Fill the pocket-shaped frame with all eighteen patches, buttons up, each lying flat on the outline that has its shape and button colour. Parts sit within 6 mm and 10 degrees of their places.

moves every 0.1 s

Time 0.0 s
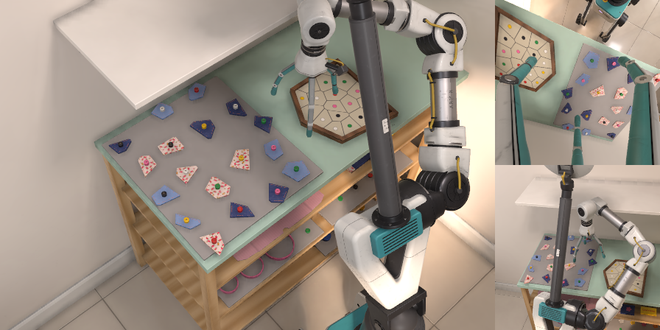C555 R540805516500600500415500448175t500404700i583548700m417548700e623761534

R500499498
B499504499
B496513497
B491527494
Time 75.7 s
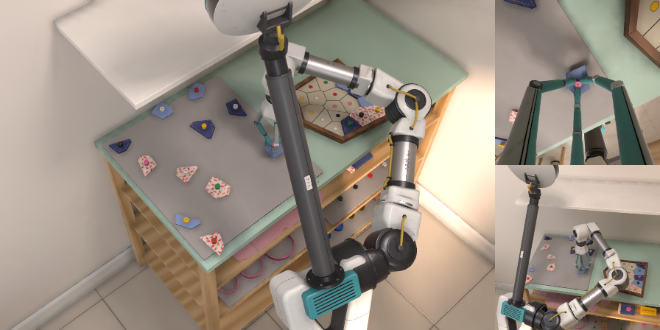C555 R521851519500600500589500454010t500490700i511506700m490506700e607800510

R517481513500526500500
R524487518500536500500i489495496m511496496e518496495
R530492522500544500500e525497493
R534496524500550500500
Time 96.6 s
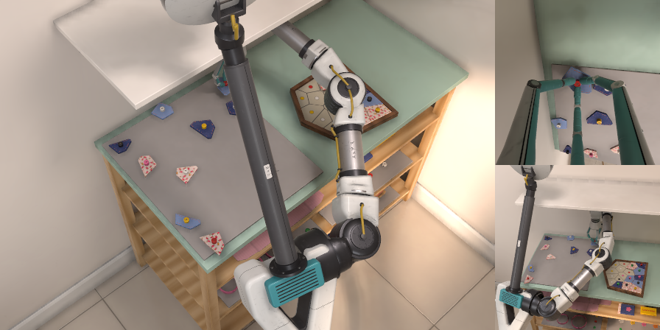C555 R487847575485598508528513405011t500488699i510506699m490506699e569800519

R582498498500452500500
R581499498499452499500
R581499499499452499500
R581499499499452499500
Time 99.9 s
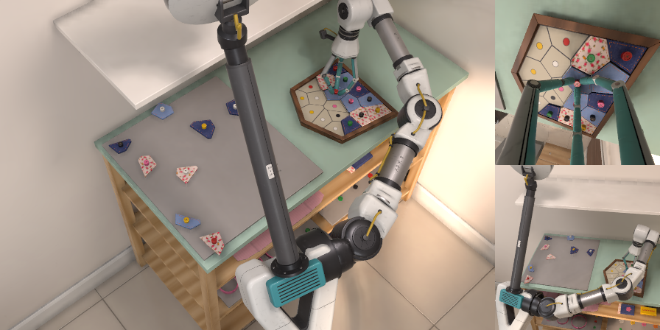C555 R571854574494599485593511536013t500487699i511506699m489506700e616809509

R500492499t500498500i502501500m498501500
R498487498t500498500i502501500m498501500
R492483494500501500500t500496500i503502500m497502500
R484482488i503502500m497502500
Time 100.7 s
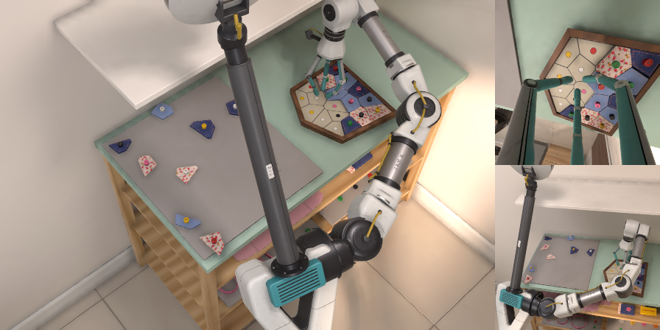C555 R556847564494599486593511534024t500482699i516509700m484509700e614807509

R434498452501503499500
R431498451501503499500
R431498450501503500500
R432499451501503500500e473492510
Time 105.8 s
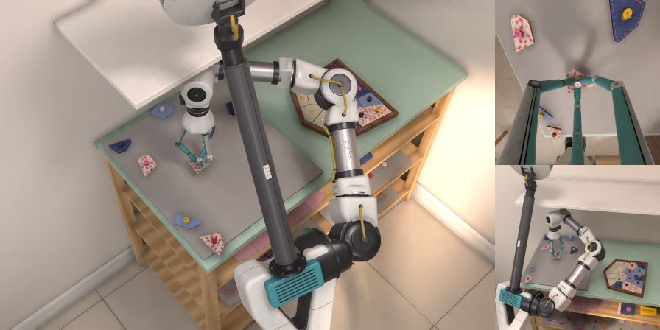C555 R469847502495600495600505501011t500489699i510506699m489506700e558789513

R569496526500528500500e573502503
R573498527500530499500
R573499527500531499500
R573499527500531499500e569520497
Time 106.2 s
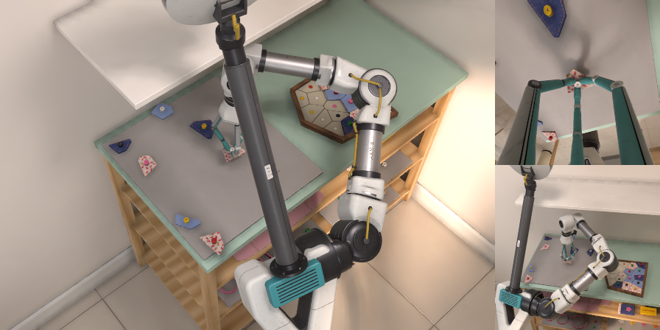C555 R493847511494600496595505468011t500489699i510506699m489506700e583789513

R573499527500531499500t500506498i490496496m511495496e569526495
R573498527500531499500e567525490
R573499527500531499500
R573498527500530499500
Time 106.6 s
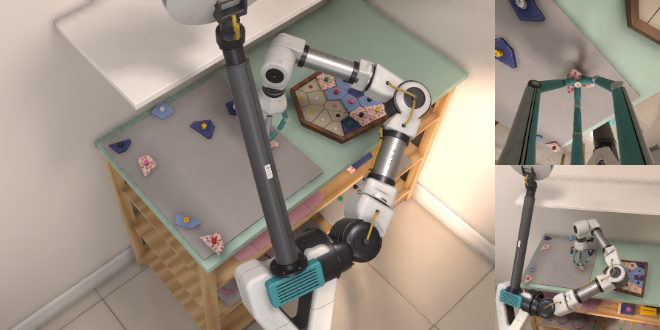C555 R517847520493600498578505437011t500489699i510506699m489506700e605797509

R573499527500530499500e556529482
R573499527500530499500e552531481
R573499527500531499500
R573498527500531499500
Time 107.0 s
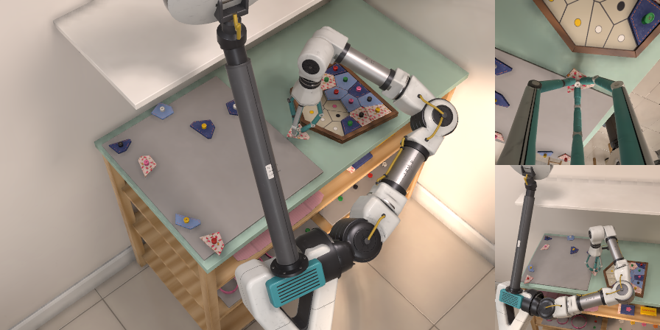C555 R542847530492600501552505414011t500489699i510506699m489506700e623806503

R569499525500530499500
R563502524500527499500e531526481
R553503519501522499500
R540504514501517499500
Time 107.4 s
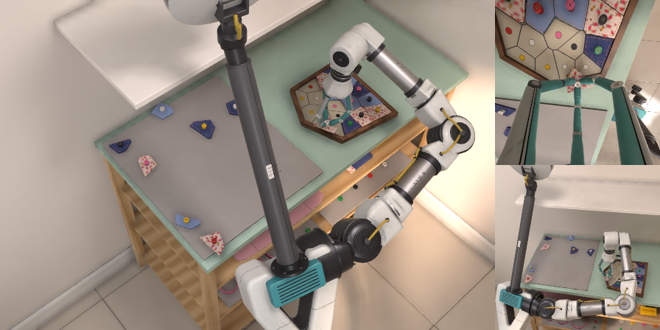C555 R562848537493600503524504403011t500489699i510506699m489506700e635814495

R526503509501511499500
R513500504
hold
R501499499500501499500
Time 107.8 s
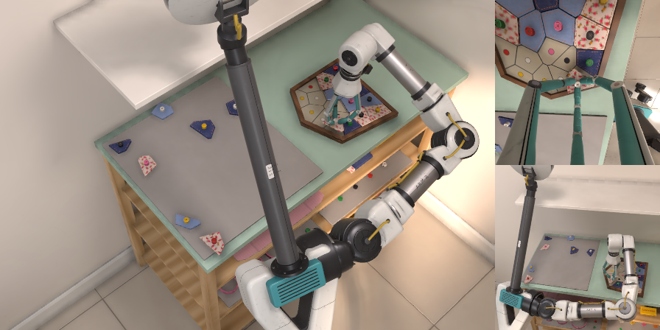C555 R567849539494600504517505402011t500489699i510506699m489506700e638817493

hold
hold
R499503499500499500500
R499507499
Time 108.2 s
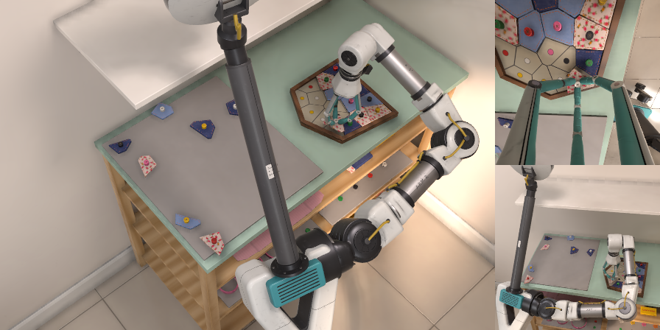C555 R567849539494600503517504402011t500489699i510506699m489506700e638816493

R499511499
R500511498
R501509497
R502507495
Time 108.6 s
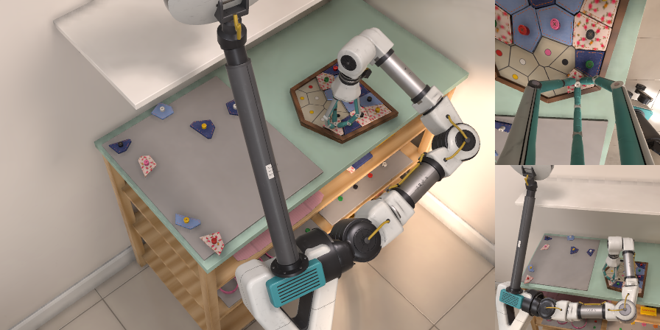C555 R568853539494600503517504402011t500489699i510506699m489506700e639818492

hold
R500501496
hold
hold
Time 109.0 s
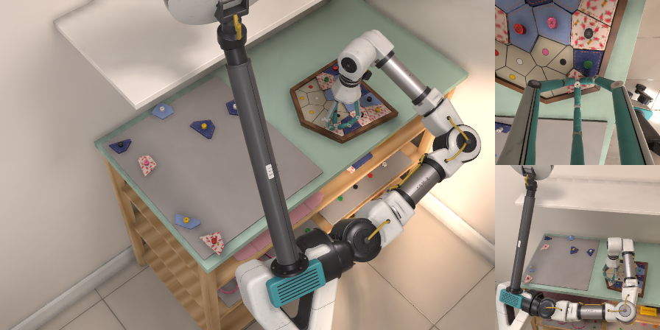C555 R568854538494600503518504402011t500489699i510505699m489506700e640819492

hold
Rt500503499i495498498m506498498
R500498499t500501500i500501500m500500501
Rt500499500i501501500m499501500
R500496499t500499500i501501500m498501500
R499492498t500498500i502501500
R498487498t500497500i502501500m498501500
R490483497t500496500i504502500m497502500
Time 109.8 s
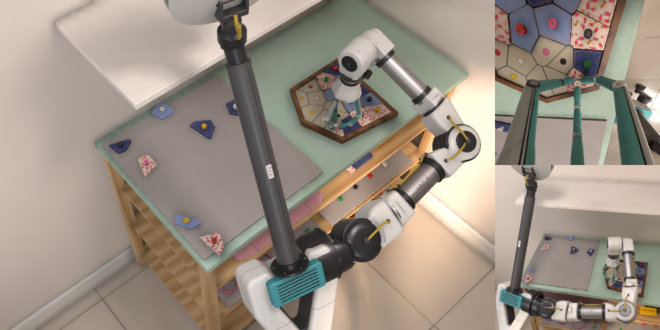C555 R568852538494600503518504402017t500485699i512507699m487507700e639818492

R480482495t500497500i503502500
R464484491t500498500
R450488486e473481520
R436493480500499499500e464478525
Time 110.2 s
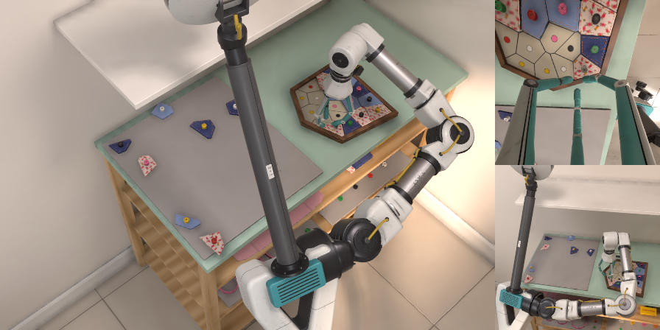C555 R559847536494600503518504402023t500482699i515509699m484509700e633814497

R426496474e457475527
R422498468499500499500e450475528
R421498463e447475526
R424498458e446475522
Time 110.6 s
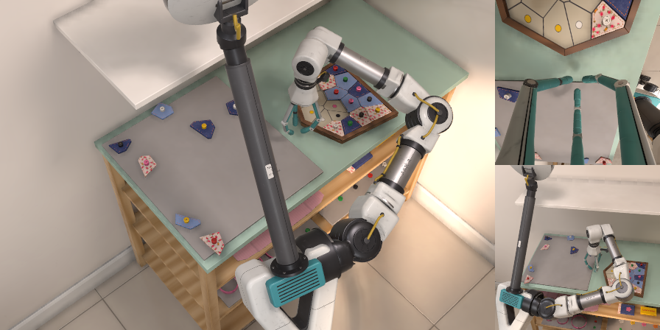C555 R534847528496600503518503402024t500482699i515509699m484509700e618805506

R426499453499500500500
R431499448
R435500443499500499500
R440499437e442479509
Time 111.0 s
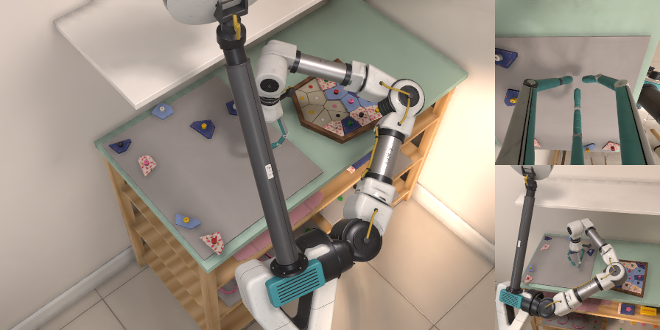C555 R511847512497600502518503402024t500482699i515509699m484509700e599796512

R444499433e443477504
R450499429499500500500
R455499425499500499500
R461499422
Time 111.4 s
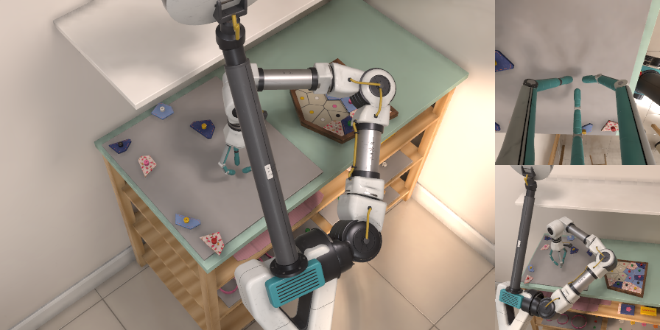C555 R493847490498600502518502402024t500482699i515509699m484509700e579788513

R467499419e439491496
R473499417499500500500e443491493
R477500418e440496491
R482502422498500499500e442498489
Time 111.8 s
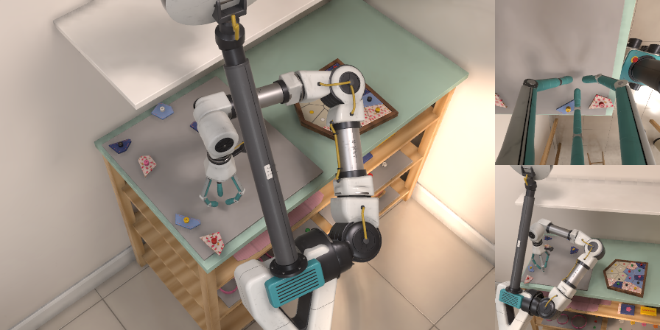C555 R483847464499600502518502402024t500482699i515509699m484509700e558782509

R487504430e449499488
R492507445e462500490
R496507459e472504494
R499505475e483507499
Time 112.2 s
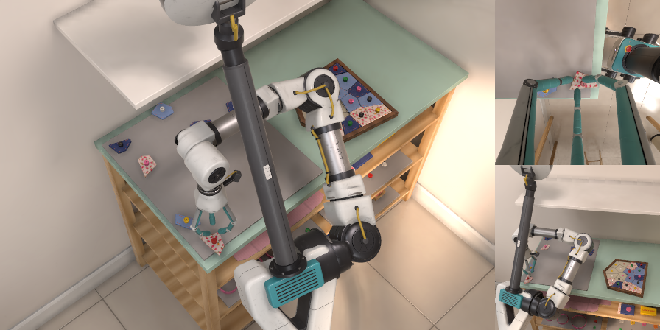C555 R479849444500600501518501402024t500482699i515509699m484509700e543781505

R499503488
hold
hold
hold
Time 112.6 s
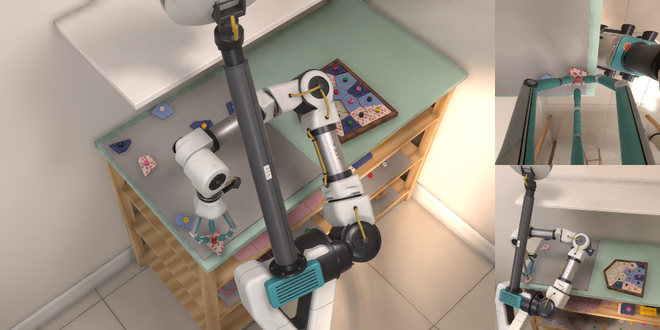C555 R479850441500600500518500402024t500482699i515509699m484509700e540782505

hold
R500507499
R501514498
R501517498
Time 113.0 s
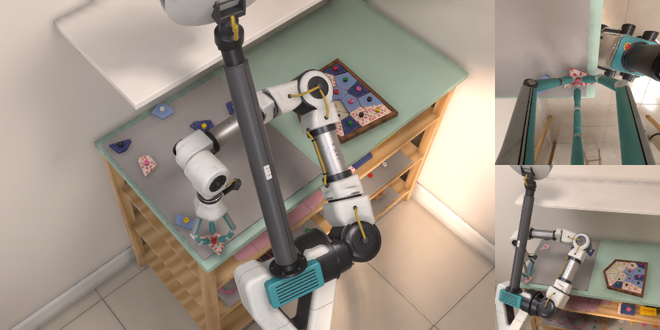C555 R479852441500600500518500402024t500482699i515509699m484509700e540783505

R500514498t500502500i498499500m503498499
R500508499t500505500i496498500m505497499
R499505499m505498500
Rt500505500i496498500m504498500
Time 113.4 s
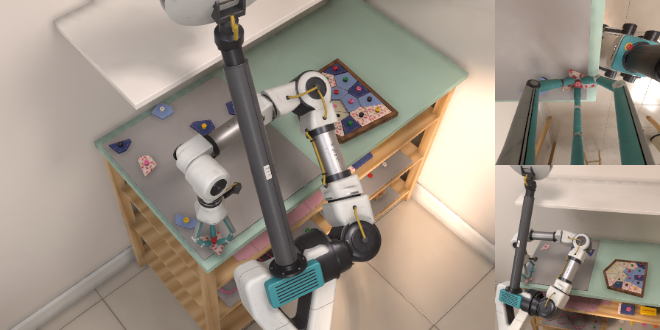C555 R479855441500600500518500402014t500487699i512507699m489506699e539784506

Rt500505500i496498500m504498500
R500500499t500505500i501500500m504498500
Rt500503498i496497498m504498498
Rt500506497i490494496m509495496
hold
Rt500504499i493496498m507496498
Ri493497498
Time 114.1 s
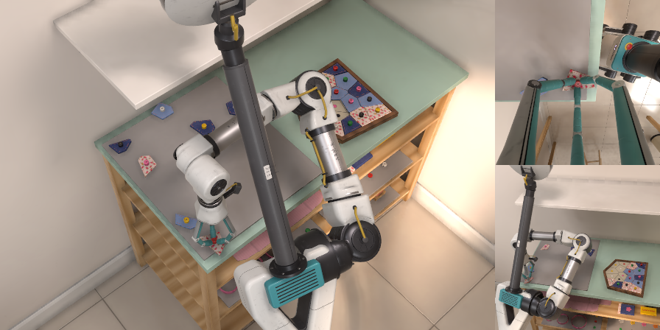C555 R479856441500600500518500402011t500489699i511506699m490506699e539784506

R500496499t500505499
R500490499t500506498i492496497m508496497
R499483503500501500500
R498478511500503500500
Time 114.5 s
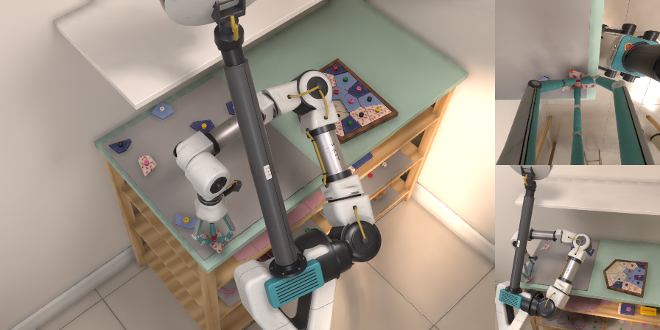C555 R479852442500600500517500402011t500489699i511507699m490506699e540784506

R496478526500507500500i491495497
R495482542500511500500
R495487558500515500500
R496493571501519500500
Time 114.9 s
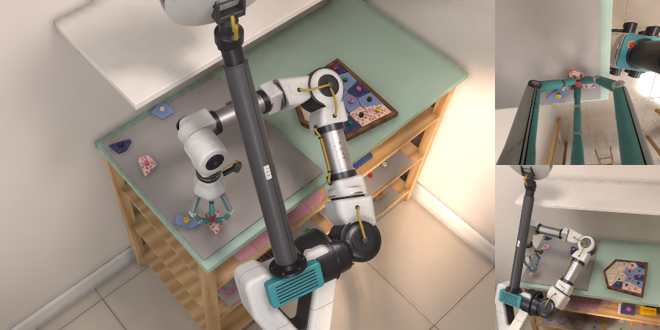C555 R478847456500600500505500400011t500489699i511507699m490506699e547784508

R498497579501522500500
R501498583501523500500
R505499583501524500500e538513512
R510499583501524500500
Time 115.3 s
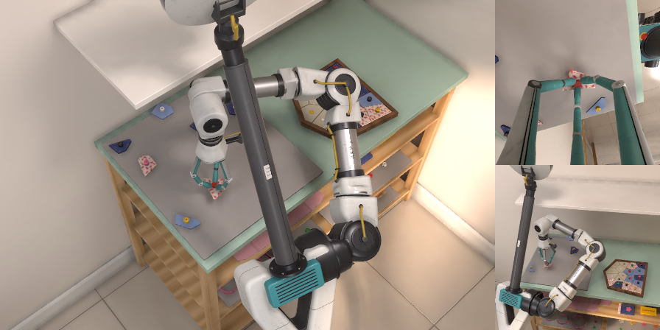C555 R479847483500600500479500402011t500489699i511507699m490506699e560789513

R514499582501525500500
R518499581501525500500
R523499580501525500500
R527499578501526500500
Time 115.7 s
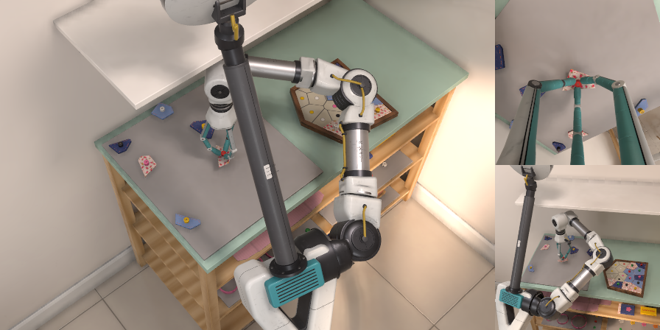C555 R485847510500600499452499412011t500489699i511507699m490506699e571792516

R533498576501526500500
R537499575501526500500e530510502
R542499572501526500500t500505498i491496497m509497497e529508501
R546498570501526499500e527506499
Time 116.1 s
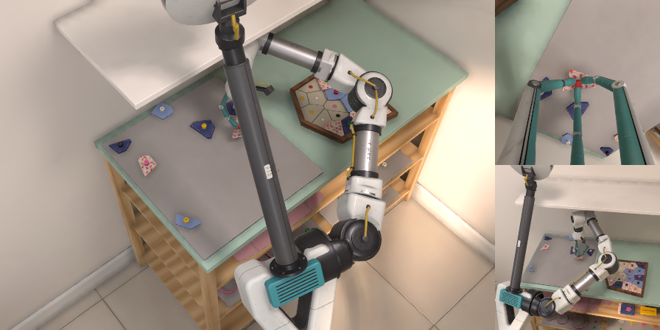C555 R498847535499600499429499430011t500489699i511507699m490506699e582796516

R550498566501525499500
R554499563501525499500
R557499560501525500500
R561498557501525500500
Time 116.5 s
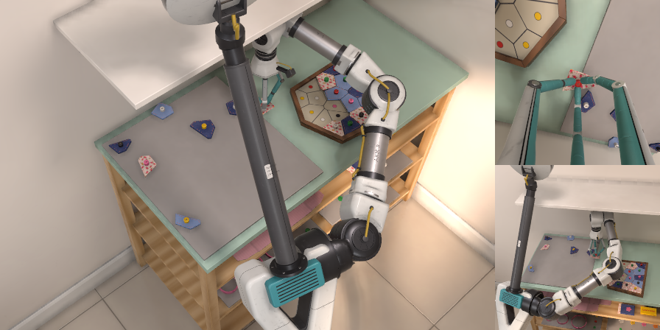C555 R516847556500600499412500453011t500489699i511507699m490506699e591798515

R564498554501524500500
R567499551501523499500
R566500546501522499500e520506496
R562501540501520499500e516505496
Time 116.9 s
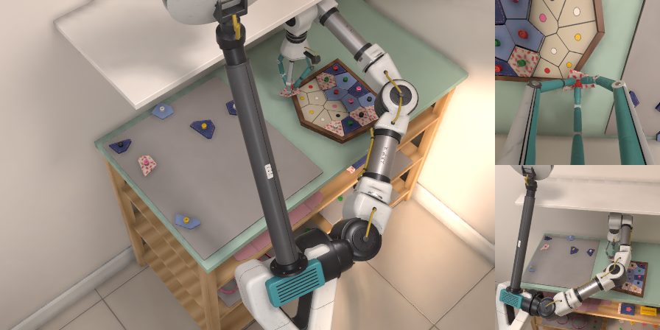C555 R538847573500600500403500478011t500489699i511507699m490506699e599801514

R552502532501517500500e513505497
R540504523501512500500
R526504514501508500500
R514502507
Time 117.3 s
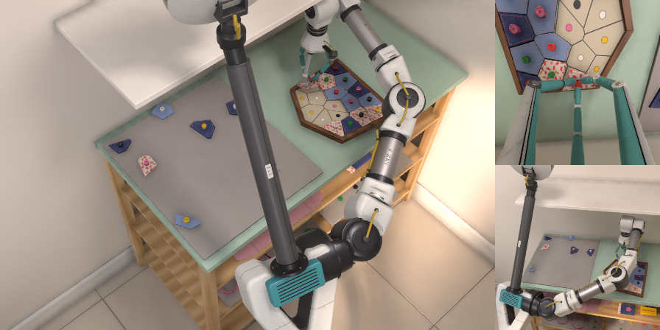C555 R551849581499600500400499491011t500489699i511507699m490506699e604802512

hold
hold
R500498498500500499500
R499498498
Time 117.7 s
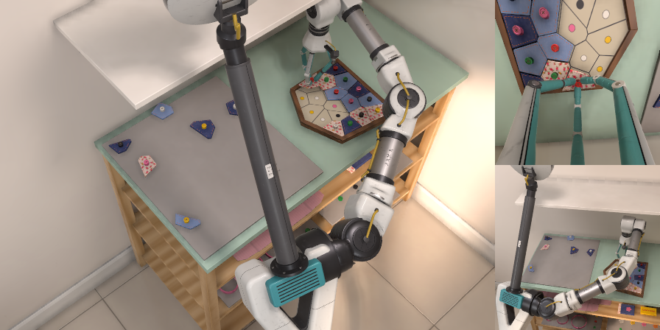C555 R552849581500600500400500492011t500489699i511507699m490506699e604802512

hold
R499499498
R499503498500501500500
R499508498500502500500
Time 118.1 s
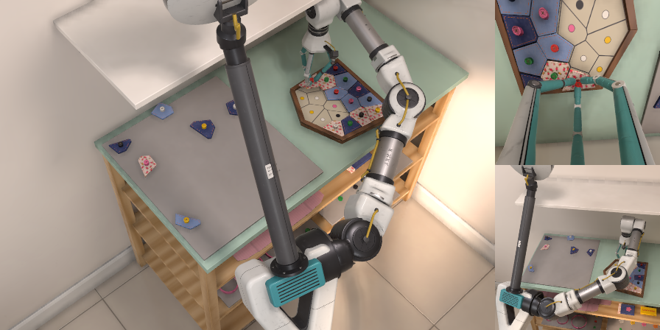C555 R552849581500600500400500493011t500489699i511507699m490506699e604802512

R500511498
R500511498t500504499
R501509500
R501506502
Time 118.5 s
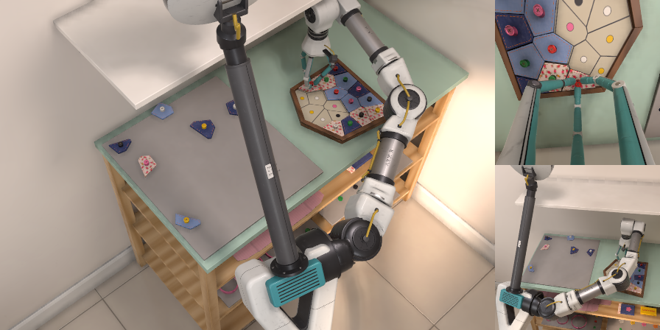C555 R552853581500600500400500494011t500489699i511507699m490506699e605804512

R500504502
R500501501
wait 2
Rt500502499i495498498m504498498
R500498499t500499500i499500500m500499500
Ri501500500m499501500
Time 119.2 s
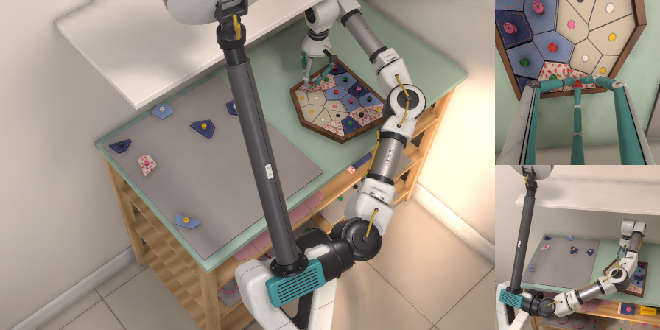C555 R552854582500600500400500494013t500488699i512507699m489506699e605804513

R500496499t500498500i501501500m498501500
R499492498t500498500i502501500m498501500
R498487497t500497500i502502500m498501500
R492483493t500496500i503502500m497502500
R483481488i502501500m497502500
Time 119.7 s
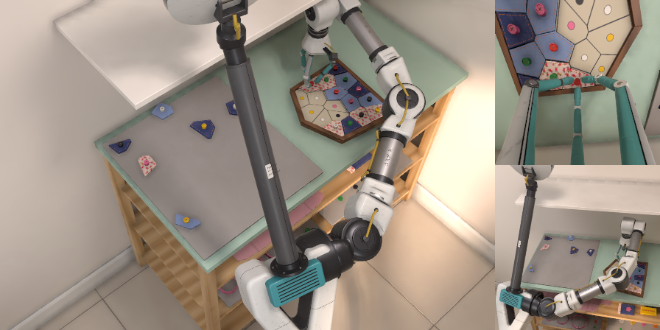C555 R551851582500600500400500494020t500484699i515509699m487508699e604803513

R469483479t500498500
R455487470
R442492462e480493505
R433496456e475492506
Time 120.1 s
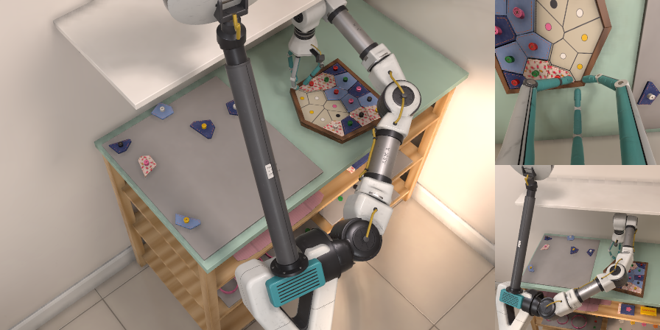C555 R539847574500600500400501494023t500482699i516509699m485509699e600800513

R428497453
R426498451
R426499451
R425499451
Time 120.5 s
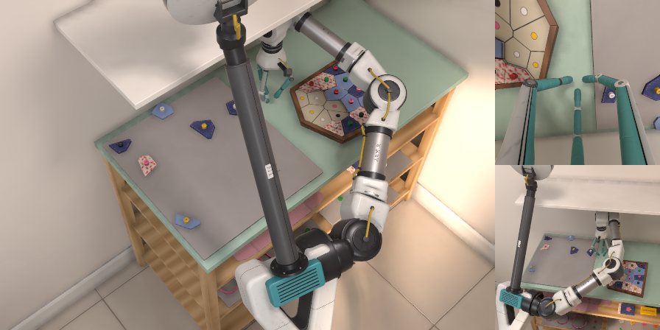C555 R515847559501600500400501494023t500482699i516509699m485509699e589797515

R426499451
R426499451e448491502
R426499451
R425498451
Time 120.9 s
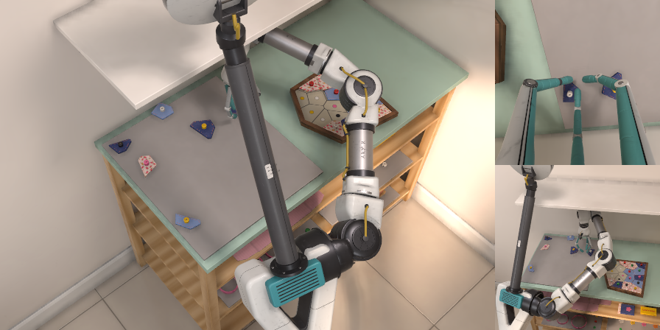C555 R490847544501600500400501494023t500482699i516509699m485509699e573793516

R426499451
R425500452
R426499451500500501500
R426498451
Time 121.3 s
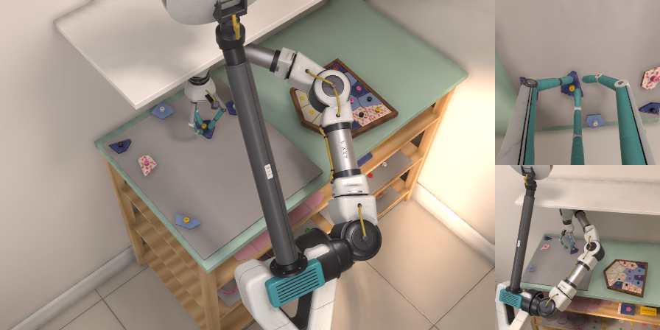C555 R466847529501600500400501494023t500482699i516509699m485509699e552791513

R426499451
R427500452
R432502455
R440504460
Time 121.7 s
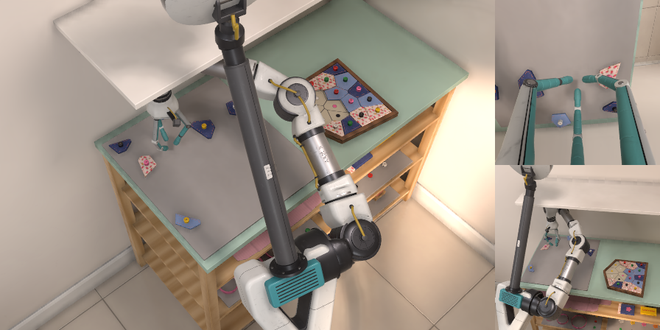C555 R442847514501600500400501494023t500482699i516509699m485509699e529791505

R453506468
R466507477
R480505486
hold
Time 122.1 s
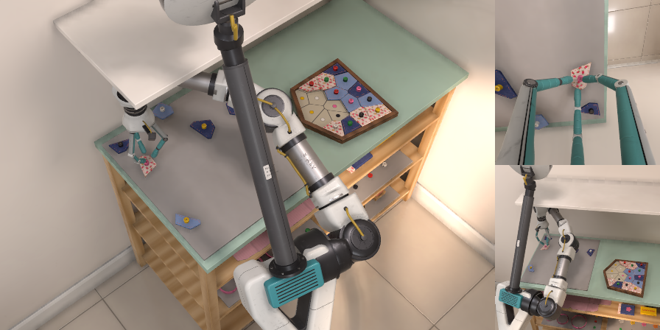C555 R428849505501600500400501494023t500482699i516509699m485509699e516793499

hold
hold
hold
R501503497
